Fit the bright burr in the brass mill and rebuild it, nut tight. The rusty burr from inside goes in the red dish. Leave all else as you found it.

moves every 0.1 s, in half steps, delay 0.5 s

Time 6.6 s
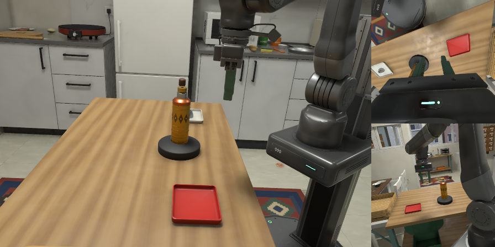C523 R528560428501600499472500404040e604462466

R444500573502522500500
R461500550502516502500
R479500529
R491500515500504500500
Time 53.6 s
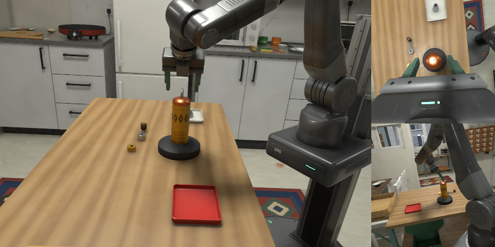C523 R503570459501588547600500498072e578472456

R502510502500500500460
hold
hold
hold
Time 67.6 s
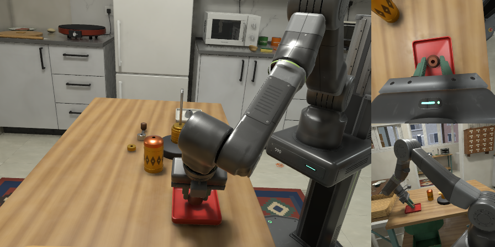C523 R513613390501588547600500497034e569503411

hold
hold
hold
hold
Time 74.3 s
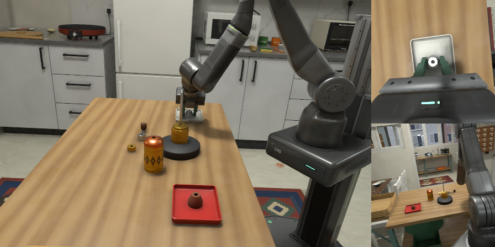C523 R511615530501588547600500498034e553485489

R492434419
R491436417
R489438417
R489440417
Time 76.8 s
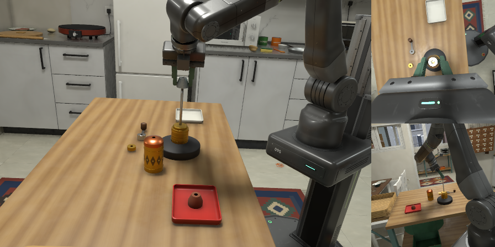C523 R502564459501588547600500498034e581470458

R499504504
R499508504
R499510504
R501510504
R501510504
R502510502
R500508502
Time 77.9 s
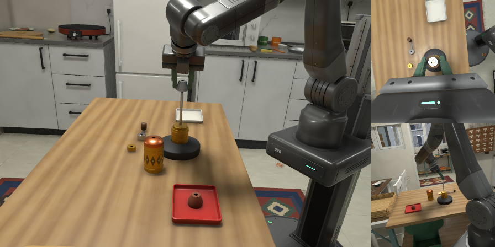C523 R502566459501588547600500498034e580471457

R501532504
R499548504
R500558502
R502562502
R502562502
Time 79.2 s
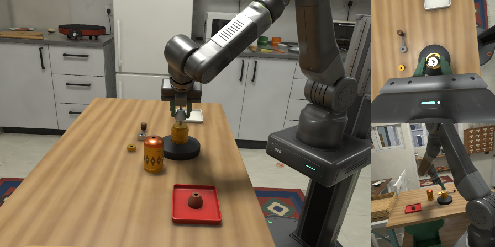C523 R502590459501588547600500498034e570477452

R499504504500500500516
hold
hold
hold
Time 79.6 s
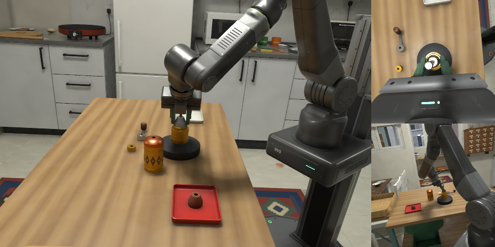C523 R502594459501588547600500498034e567479451

R502502502
R502500502
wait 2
R501486504
R502466502
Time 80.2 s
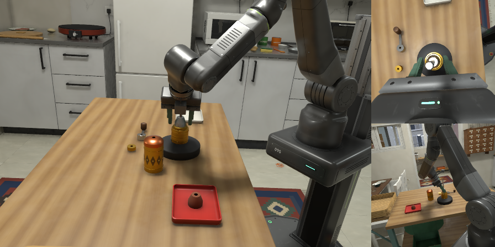C523 R502595459501588547600500498050e567480451

R502438502
R500414502
R499400504
R499402504
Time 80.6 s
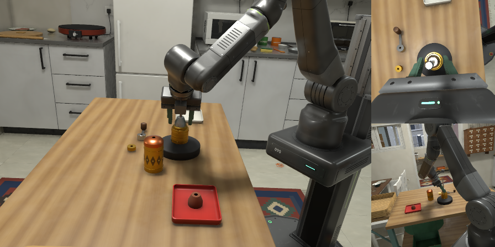C523 R502594459501588547600500498050e567479451

R500416500
R495436493
R483472472
R470508452500500500522
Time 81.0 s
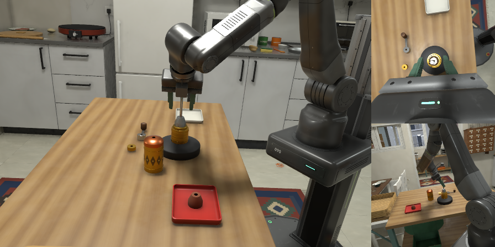C523 R502579459500588547600501498050e573475454

R461538436
R459554432
R459562432
R459566434500500500500
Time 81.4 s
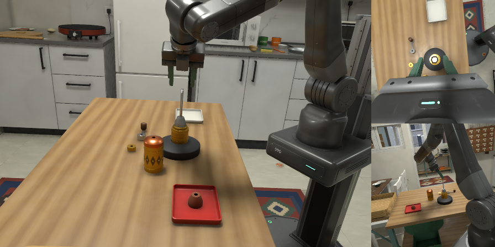C523 R501563457500588547600500498050e580471457

R462570438
R469570448
R480556466
R491538484
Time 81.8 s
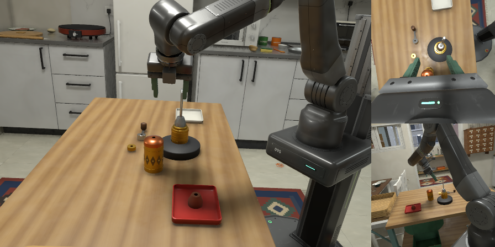C523 R493571443501588547600500498072e572477449

R496520497
R500510502
hold
hold
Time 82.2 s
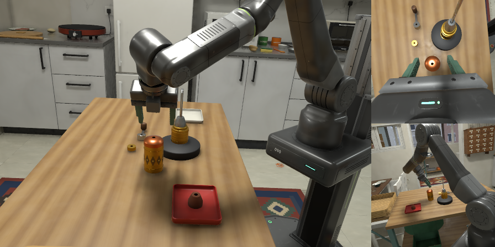C523 R486585430501588548600500498072e561489438

R499502504
hold
hold
hold
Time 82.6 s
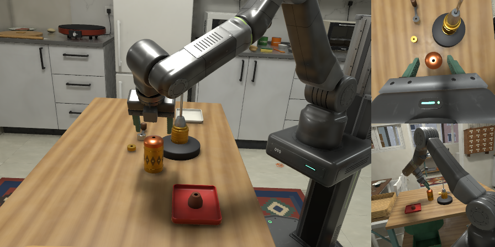C523 R485589429501588547600500498072e559492436

R501512504
R501526504
R499550504
R499568504
R499578504
R502574502
R502558502
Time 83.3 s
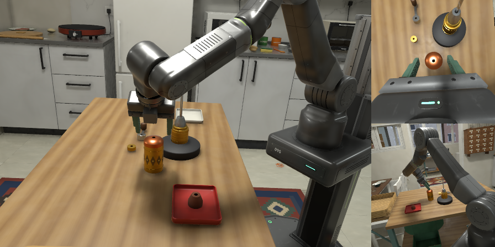C523 R485590429501588547600500498072e558492436

R502538502498500500460
R501518504498500500460
R501506504500500500460
hold
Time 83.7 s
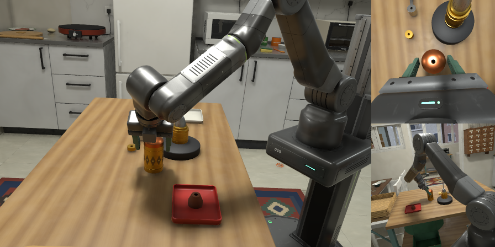C523 R484604429501588547600500498072e554498433

R500502500500500500460
R500502502500500500490
R502502502500500500490
R502502502500500500490
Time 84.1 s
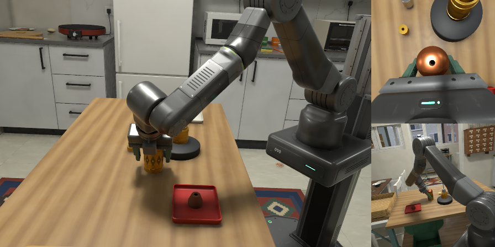C523 R484611429501588547600500498071e551502431

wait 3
R502482502
R502460502
R501424504
R501398506
R504384509
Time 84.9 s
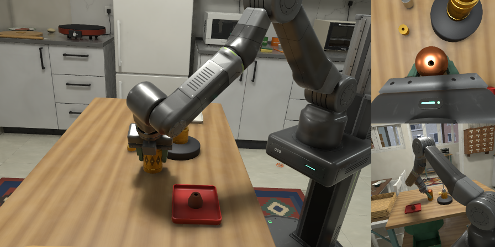C523 R484611429501588547600500498054e551502431

R508386514
R511388520
R515390529500500500500
R520396536
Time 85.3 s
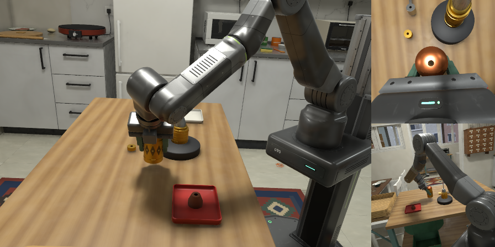C523 R485600429501588547600500498054e554498433

R523404541
R520428536
R513456527
R507480516
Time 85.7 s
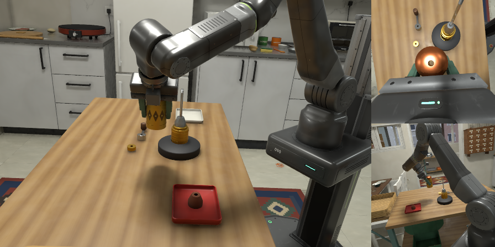C523 R486576432501588547600500498054e562487439

R503492507
R501496504
hold
hold
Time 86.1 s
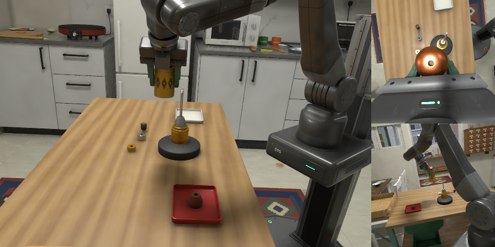C523 R491558440501588547600500498054e572477448

hold
R511500518
R523500539
R539498568
R548502584
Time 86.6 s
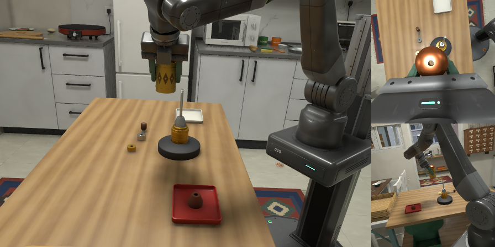C523 R491556440501588547600500498054e573477448

R543518575
R530538550
R514570525
R504588509
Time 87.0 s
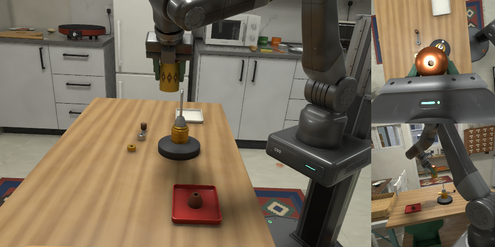C523 R494557445501588547600500498054e575475450

R501576504
R502550502
R502526502
R502512502
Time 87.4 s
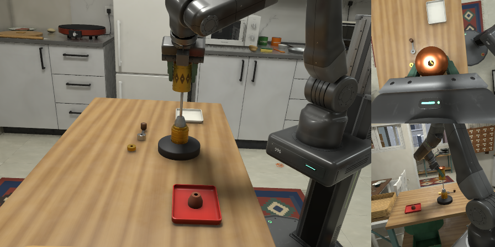C523 R502565459501588547600500498054e580471457

R500502502
hold
hold
hold
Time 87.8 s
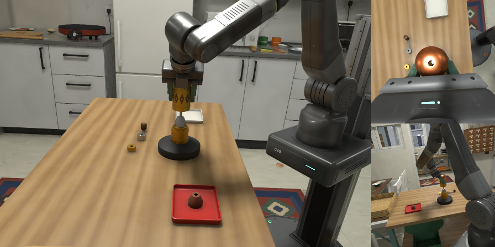C523 R502577459501588547600500498054e575473455

R502506502
R502512502
R501512504
R501510504
R502506502
R500504502
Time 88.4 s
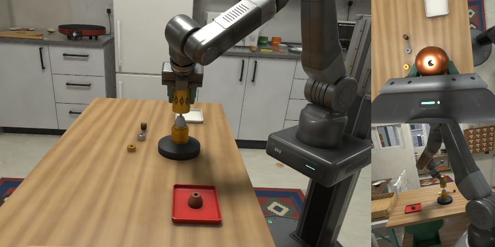C523 R502577459501588547600500498054e575474455

hold
hold
hold
R502514502
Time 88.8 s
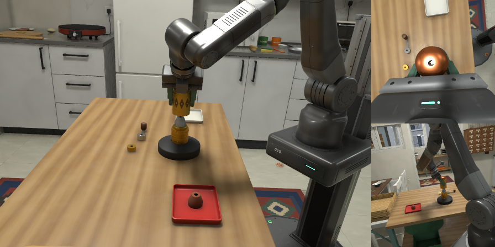C523 R503580459501588547600500498054e574474454

R502530502
R501540504
R499540504
R502530502
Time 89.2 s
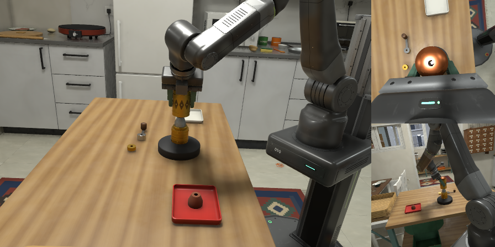C523 R502580459501588547600500498054e574474454

R500518502
R502512502
R501512504
R500508502
